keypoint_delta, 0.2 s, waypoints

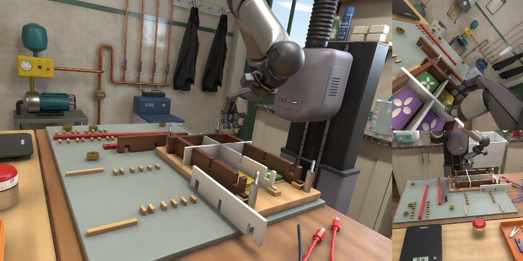R 104 144 626, -8 100 3, -49 -6 87, 22, tips 13 23 105, 18 56 105, 4 57 105, -11 57 102. Base. Camera 261, 3 25 97, 99 -12 0

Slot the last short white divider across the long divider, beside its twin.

R500486500503500496498499504t499500500i500501501m500500500r500500500 B500500500
